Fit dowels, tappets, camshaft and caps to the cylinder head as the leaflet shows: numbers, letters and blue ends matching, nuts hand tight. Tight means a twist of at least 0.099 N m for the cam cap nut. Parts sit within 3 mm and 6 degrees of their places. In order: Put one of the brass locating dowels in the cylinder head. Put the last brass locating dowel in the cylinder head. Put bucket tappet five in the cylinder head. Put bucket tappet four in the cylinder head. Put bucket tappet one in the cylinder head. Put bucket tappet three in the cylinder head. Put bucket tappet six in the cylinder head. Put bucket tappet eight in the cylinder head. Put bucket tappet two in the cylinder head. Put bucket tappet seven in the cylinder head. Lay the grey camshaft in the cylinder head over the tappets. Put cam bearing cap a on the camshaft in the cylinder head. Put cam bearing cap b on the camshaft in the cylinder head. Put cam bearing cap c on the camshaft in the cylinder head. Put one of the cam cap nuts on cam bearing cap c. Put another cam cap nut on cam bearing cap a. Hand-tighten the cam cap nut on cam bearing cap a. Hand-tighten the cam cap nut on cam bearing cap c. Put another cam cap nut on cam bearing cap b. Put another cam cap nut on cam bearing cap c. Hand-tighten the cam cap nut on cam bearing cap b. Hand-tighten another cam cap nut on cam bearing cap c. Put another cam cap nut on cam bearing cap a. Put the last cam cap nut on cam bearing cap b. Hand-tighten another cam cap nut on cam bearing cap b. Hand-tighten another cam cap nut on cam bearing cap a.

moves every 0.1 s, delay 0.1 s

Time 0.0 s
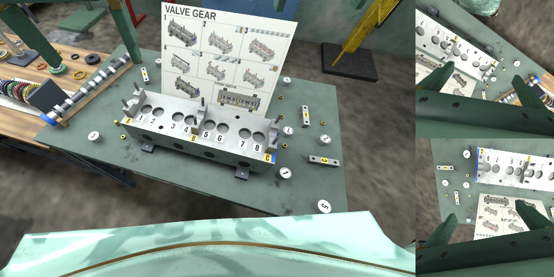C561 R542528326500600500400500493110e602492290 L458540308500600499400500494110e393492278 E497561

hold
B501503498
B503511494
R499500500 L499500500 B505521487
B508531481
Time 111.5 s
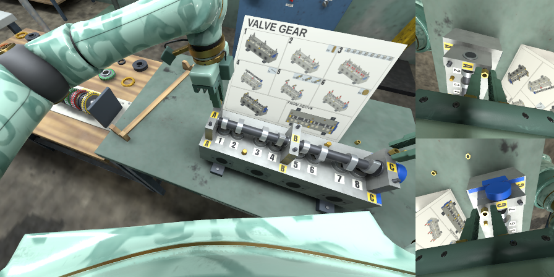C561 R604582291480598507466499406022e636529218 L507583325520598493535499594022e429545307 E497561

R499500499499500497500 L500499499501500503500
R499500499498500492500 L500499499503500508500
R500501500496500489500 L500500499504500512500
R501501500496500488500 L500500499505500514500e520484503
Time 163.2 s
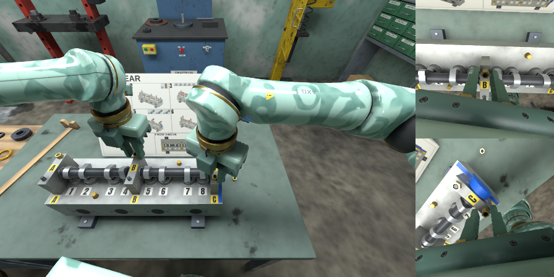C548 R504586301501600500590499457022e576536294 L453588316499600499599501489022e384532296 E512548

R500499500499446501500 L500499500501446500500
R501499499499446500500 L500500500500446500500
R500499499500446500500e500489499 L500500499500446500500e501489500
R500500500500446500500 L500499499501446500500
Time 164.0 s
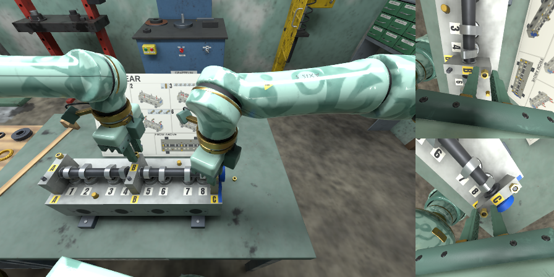C548 R504586301501600500539500592022e576525293 L453588316498600499506501600022e385525296 E512548

R500499499500446500500 L500499499500446500500
R500499500499446500500 L500499499500446500500
R500500500499446500500e500495499 L500500500501446500500e502489499
R500499500500446501500 L500500499501446500500
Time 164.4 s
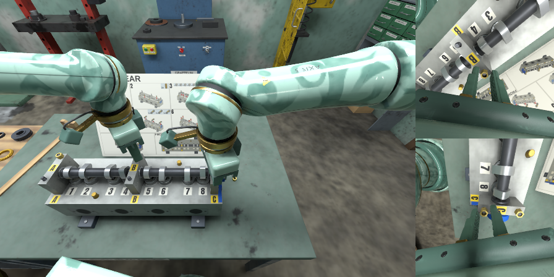C548 R504586301501600500461501592022e575520292 L453588316498600499432499574022e385522296 E512548

R500500499500446501500 L501499499501446499500
R500500499500446500500 L500499499501446499500
R500499500499446500500 L500499500501446500500
R500499500499446500500 L500499500500446500500
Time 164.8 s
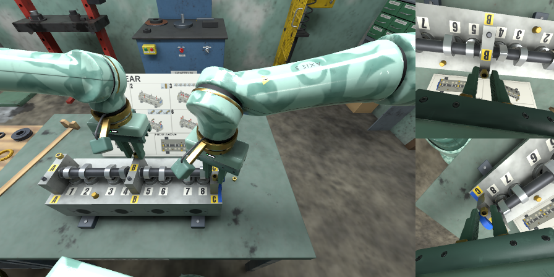C548 R504586301501600500407501536022e574517292 L453588316499600500400499502022e386517295 E512548

R501500500500450500500 L500500500500450500500
R500499499500468500500 L500500499501469500500
R500499499 L500499499501489500500
hold
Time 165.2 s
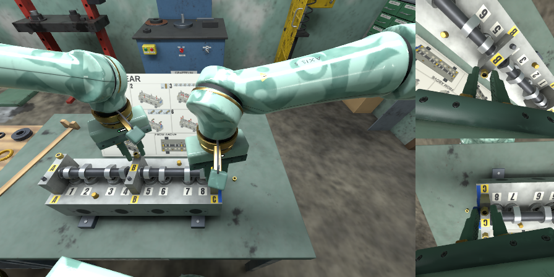C548 R504586301501600500402501478022e573514291 L453588316498600500415498447022e387514295 E512548

hold
R500500499 L500500500500500499500
R500501499500500501478 L500500500499500499478
L500500499
hold
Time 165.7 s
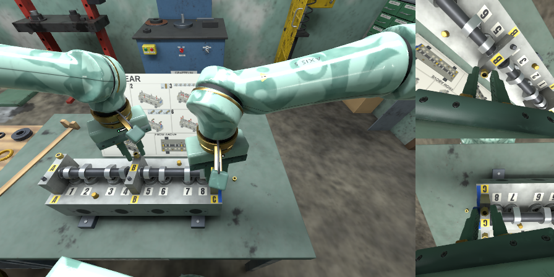C548 R504586301500600500402500478015e574514291 L453588316499600499415499447021e387514295 E512548

hold
R500500499500504500500 L500500499500504500500
R500500499500522500500 L500500499500522500500
R500500499500542500500 L500500499500542500500
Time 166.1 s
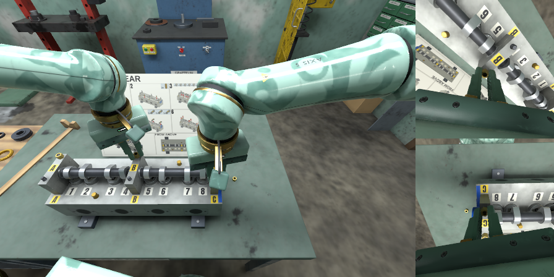C548 R504586301500600500402500480012e574514291 L453588316499600499414499449012e387514295 E512548

R500500499500552500500 L500500499500552500500
R500500499500554500500e502511502 L500500499500554500500e498507500
R500500499500554500500 L499500499500554500500
R499500499500554500500 L499500499500554500500
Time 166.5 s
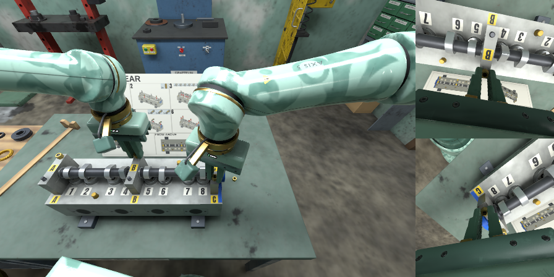C548 R505586301500600500412500548012e575517291 L453588316500600499401500516012e386518295 E512548

R499500499500554500500 L499500499500554500500
R499500500500554500500 L499500499500554500500
R499500500500554500500 L499500499500554501500
R499500500500554500500 L499500499500554501500
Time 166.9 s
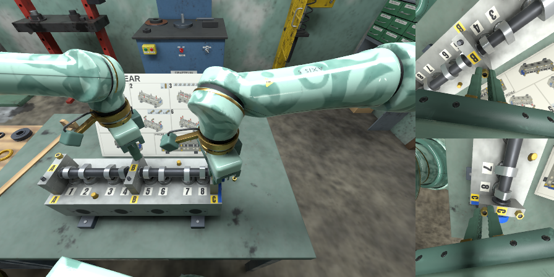C548 R504586301500600500474500596012e575521292 L453588316500600499443500582012e384522295 E512548

R499500500500554500500e501514502 L499500499500554500500
R499500500500554500500 L499500499500554500500
R499499501500554500500 L499500499500554501500
R499499501500555500500 L499500499500554501500
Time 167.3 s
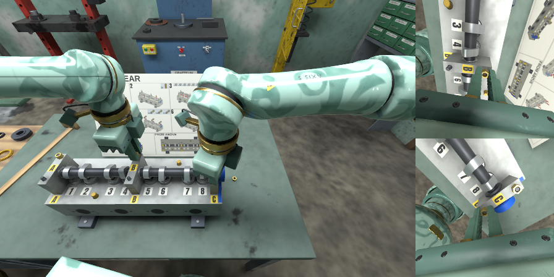C548 R505586300500600500551500586012e576526293 L453588316500600500520500598012e384526295 E512548

R499499501501555500500 L499500499500554500500e500504500
R499499501501554500500 L499500499500554500500
R499499501500554500500 L499500499500555501500
R499499501500554500500 L499500499500555501500
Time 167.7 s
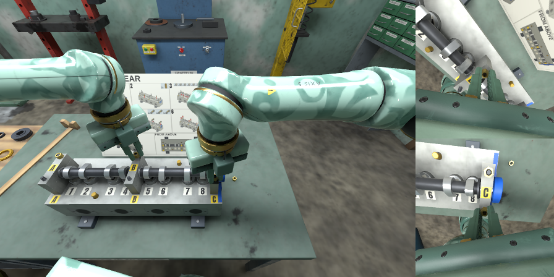C548 R504586300500600500597500522012e576531293 L453588316500600500584500554012e384528296 E512548

R500499501501554500500e500517500 L499499499500554500500
R500499501501554500500 L499499499499554500500
R500499501500555500500 L499499499500554501500
R500499501500555500500 L499499499500554500500
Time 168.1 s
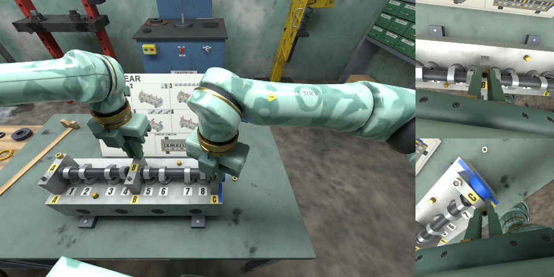C548 R504587300500600500584500445012e576538293 L453588316500600499597500476012e384532296 E512548

R500499501500554500500 L499499499500554500500
R500499501500554500500 L499499499500554500500
R501499501500554500500 L499499499500554501500
R501499501500551500500 L499499499500550501500
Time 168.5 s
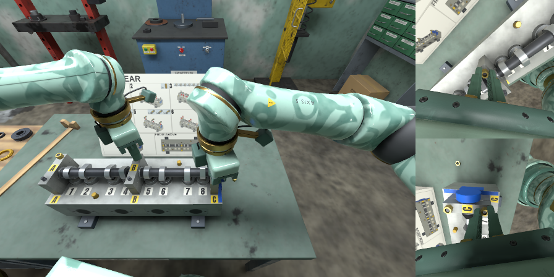C548 R504587300500600500518500402012e576544293 L453588316500600499550499413012e384535296 E512548

R501499500500532499500 L500499499500532500500
R501499500500512499510 L500499499500512500510
hold
hold
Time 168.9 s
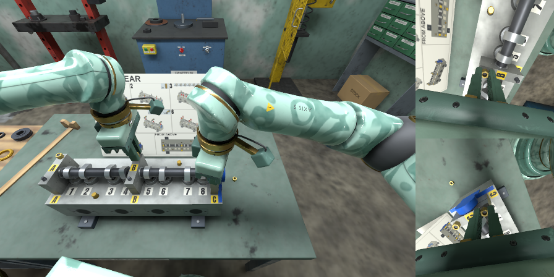C548 R504587301500600500470500405023e575548293 L453588316500600500503500400016e384538296 E512548

hold
R500500500500496500500 L500500500500496500500
R500499500500477500500e501497501 L500500500500477500500
R500499499500457500500 L500499499500457500500e500490500
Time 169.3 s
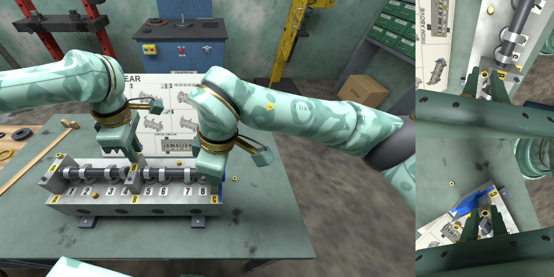C548 R505587301500600500472500404022e575548293 L453588316500600500505500400022e384538296 E512548

R500499499500448500500 L500499499500448500500
R500500499500446500500 L500499500500446500500
R500500500500446501500 L500500500500446500500
R500499500500446501500 L500499500500446500500
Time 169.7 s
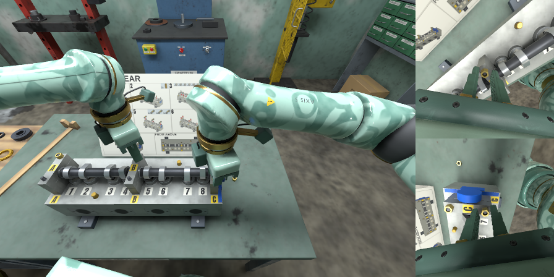C548 R504586301501600500541500409022e576542294 L453588316500600499569500427022e384534296 E512548

R500499499500446501500 L500499499500446500500
R500499499500446500500 L500499499500446500500
R500499499500446500500 L500500499500446500500
R500499500500446500500e501488499 L500500500500446500500e501489501
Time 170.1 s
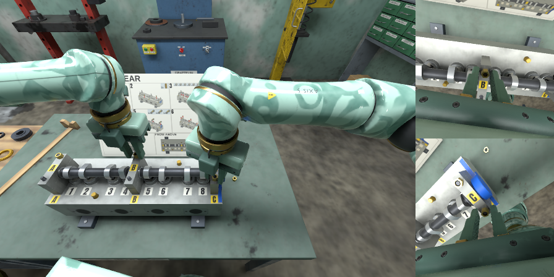C548 R504586301500600500594500466022e576535294 L453588316500600499600500499022e384531296 E512548

R500500500500446501500 L500499500500446501500
R500500500500446501500 L500499500500446501500
R501499499501446500500 L500499499500446500500
R500499499501446500500 L500499499501446500500
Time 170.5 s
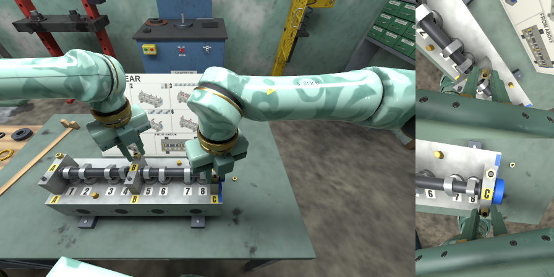C548 R504587301500600500589500545022e576529293 L453588316499600499570501572022e384527296 E512548

R500499499500446500500 L500499499501446500500
R500499500500446500500 L501500500500446500500
R500499500500446500500 L501500500500446500500
R500500500500446500500e500493499 L500499499500446500500
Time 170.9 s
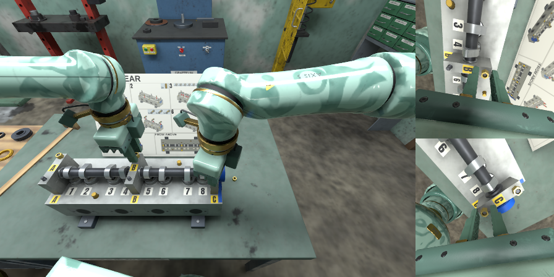C548 R504586301500600501530499595022e576523293 L453588316499600499496500600022e384524296 E512548

R500499499500446500500 L500499499500446500500e502489499
R500500499499446500500 L500499499500446500500
R500499500499446500500 L500499500500446500500
R500499500500446500500 L500500500500447500500
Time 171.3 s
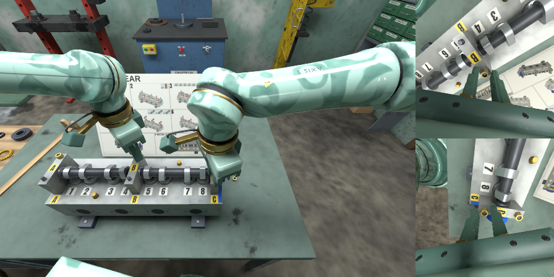C548 R504587301500600500452500587022e575519292 L453588316499600499425500566022e385520295 E512548

R500499499500446501500 L500500500500446500500
R500500499500446501500 L500499499501446500500
R501500500500446500500 L500499499501446500500
R500499500500450500500 L500499499500450500500
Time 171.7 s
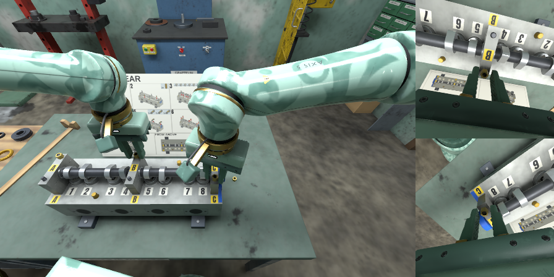C548 R504587301500600500403500526022e575516291 L453588316499600499400499493022e386517295 E512548

R500499500500469500500 L500500500500468500500
R500500499500489500500
hold
L500499499
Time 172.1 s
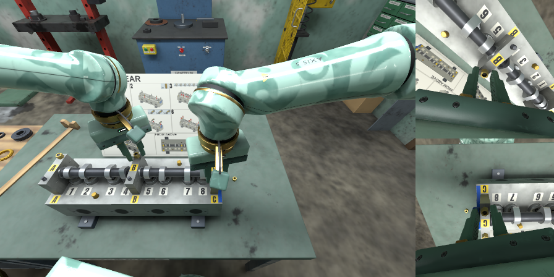C548 R504587301500600500402500478022e574514291 L453588316499600499415499447022e387514295 E512548

R500499500500500500478 L500499499500500499478
R500500500
R500500499500504500500 L500501500500504500500
R500500499501522500500e502505501 L500501499500523501500
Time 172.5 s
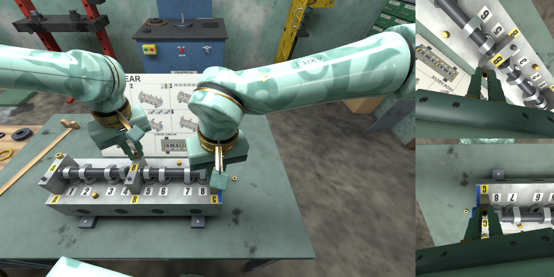C548 R504587301500600500402500478012e574514291 L453588316500600499415499447012e386515295 E512548

R500500499500542500500 L499501499500543500500e499504500
R500500499500553500500 L499501499500552500500
R500500499500555500500 L499501499500554500500
R500500499500554500500 L499501499500555500500
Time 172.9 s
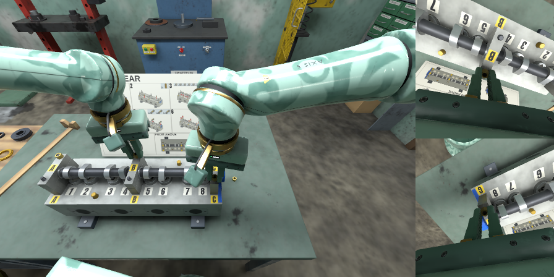C548 R504586301500600500404500529012e574516291 L453588316500600499400500495012e386516295 E512548

R500500500500554500500 L500501499500555501500
R499500500499554500500 L499500499500555501500
R499500500500554500500e503512502 L499500499500555500500
R499500500500554500500 L499500499500555500500
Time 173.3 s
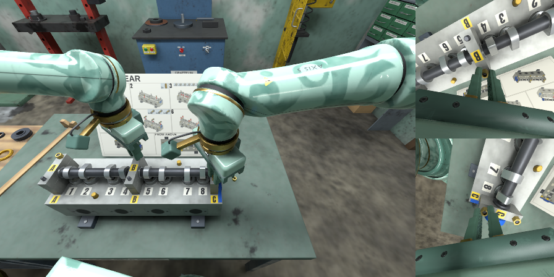C548 R505586301500600500455500589012e575519292 L453588316500600499428500569012e385520295 E512548

R499500500500554500500 L499500499500555501500
R499500500500554500500 L500500499500554501500
R499500500501554500500 L500500499499554500500
R499500501501554500500 L499500499499554500500
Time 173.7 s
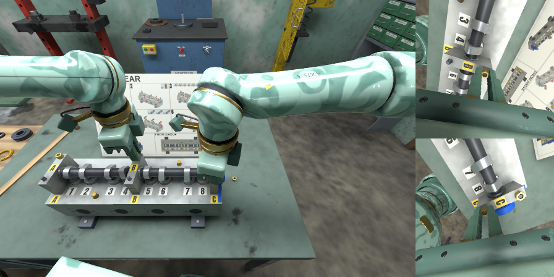C548 R505587301500600500533500594012e576524293 L453588316499600500500500600012e384524296 E512548

R499500501500554500500 L499500499500554500500
R499500501500554500500e500517502 L499500499500554500500
R499500501501555500500 L499500499500555500500
R499500501501555500500 L499500499500555500500e500505500
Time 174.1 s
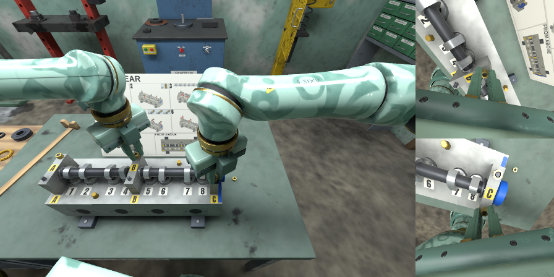C548 R504587300500600499591500542012e576529293 L453588316500600499572501569012e384528296 E512548

R500500501501554500500 L499500499500554500500
R500500501501554500500 L499500499500553500500
R500500501500554500500 L499500499500554500500
R500500501500554500500 L499500499500554500500
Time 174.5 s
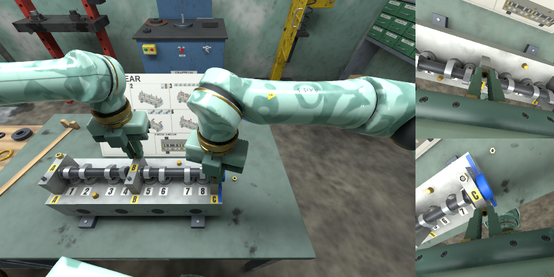C548 R504587300500600500593500463012e576535294 L453588316500600499600500496012e384531296 E512548

R500500501500554500500 L499500499500554500500
R500500501500554500500 L499500499500554500500
R500500501500555500500e497519499 L499500499500554501500
R500500501500555500500 L499500499500554501500
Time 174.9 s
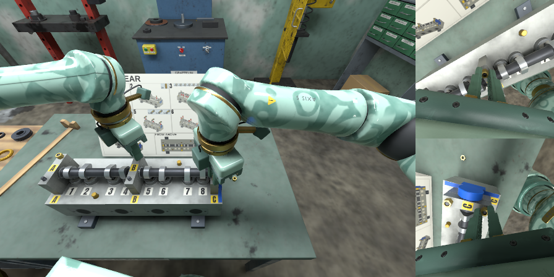C548 R504587300500600500538500407012e576542293 L453588316500600500566500425012e384535296 E512548

R500500501500550500500 L499500499499551500500
R500500500500532500500 L499500499499532500500e500501500
R500500500500512500510 L499500499500511500510
hold
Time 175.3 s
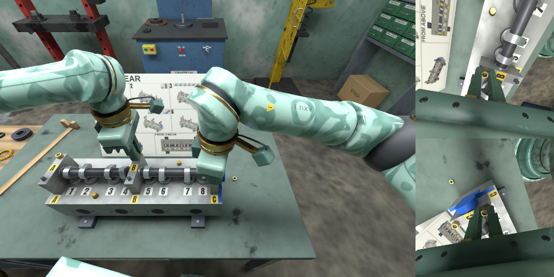C548 R504587301500600500472500404012e575548293 L453588316500600499505499400012e384537296 E512548

R500499500
hold
R501499499500496500500 L500499500500497500500
R500500499500477500500 L500499500500478500500
